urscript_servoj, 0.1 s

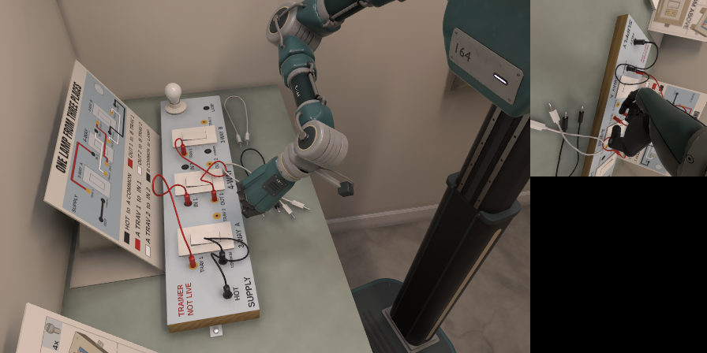R joints 32 43 -79 120 1 -96 26, 386 -171 101, 6 -73 -68, 83 42 -37, 13, tips 18 28 106, 17 67 108, 7 44 74, -10 40 66, -21 39 59. Torso joints 898. Base. Camera 609 394 787, -28 -63 -72, -92 39 1
servoj([0.5575, 0.7485, -1.3819, 2.0936, 0.0142, -1.6831, 0.4561])
rq_move(221)
set_thumb([0.018, 0.028, 0.106])
set_index([0.017, 0.067, 0.108])
set_middle([0.007, 0.044, 0.074])
set_ring([-0.010, 0.040, 0.066])
set_little([-0.021, 0.039, 0.059])
set_torso([0.898])
set_base([0.000, 0.000, 0.0000])

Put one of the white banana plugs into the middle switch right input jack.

servoj([0.5882, 0.8051, -1.3040, 2.0888, 0.3517, -1.5972, 0.3258])
rq_move(220)
set_thumb([0.017, 0.028, 0.106])
set_middle([0.007, 0.044, 0.073])
set_little([-0.021, 0.040, 0.059])
set_base([0.000, 0.000, 0.0001])
